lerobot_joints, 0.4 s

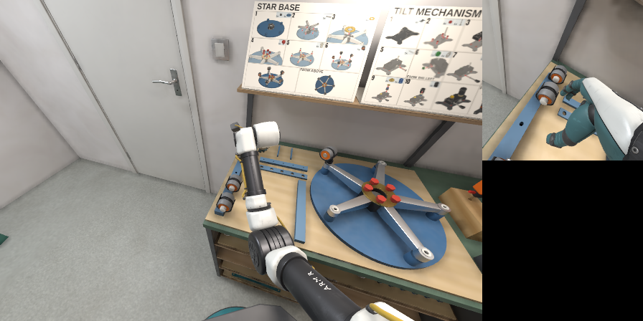R joints 48 -7 86 -15 -86 30, 665 -199 144, 14 17 -98, 88 -46 5, 78, tips 15 0 124, 23 93 126, 6 93 126, -10 40 66, -21 39 59. Torso joints 246. Base. Head -13 35. Camera 139 -21 608, 72 -18 -67, -22 -98 3
{"j1.pos": 48.0, "j2.pos": -7.1, "j3.pos": 85.8, "j4.pos": -15.5, "j5.pos": -86.2, "j6.pos": 29.5, "grip.pos": 82, "thumb_x.pos": 15.0, "thumb_y.pos": 0.1, "thumb_z.pos": 124.2, "index_x.pos": 23.4, "index_y.pos": 93.4, "index_z.pos": 125.7, "middle_x.pos": 6.3, "middle_y.pos": 93.5, "middle_z.pos": 125.6, "ring_x.pos": -9.6, "ring_y.pos": 40.1, "ring_z.pos": 65.7, "little_x.pos": -21.2, "little_y.pos": 38.5, "little_z.pos": 59.3, "t1.pos": 245.7, "forward.pos": 0.0, "left.pos": 0.0, "turn_left.pos": 0.0, "pan.pos": -12.7, "tilt.pos": 35.2}

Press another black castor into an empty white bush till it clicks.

{"j1.pos": 59.5, "j2.pos": -5.1, "j3.pos": 61.2, "j4.pos": -12.2, "j5.pos": -75.0, "j6.pos": 36.5, "grip.pos": 82, "thumb_x.pos": 15.2, "thumb_y.pos": -0.1, "thumb_z.pos": 124.1, "index_x.pos": 23.4, "index_y.pos": 93.6, "index_z.pos": 125.7, "middle_x.pos": 6.4, "middle_y.pos": 93.7, "middle_z.pos": 125.6, "ring_x.pos": -9.7, "ring_y.pos": 40.0, "ring_z.pos": 65.7, "little_x.pos": -20.7, "little_y.pos": 38.6, "little_z.pos": 59.1, "t1.pos": 245.7, "forward.pos": 0.0, "left.pos": 0.0, "turn_left.pos": 0.0, "pan.pos": -12.7, "tilt.pos": 35.2}
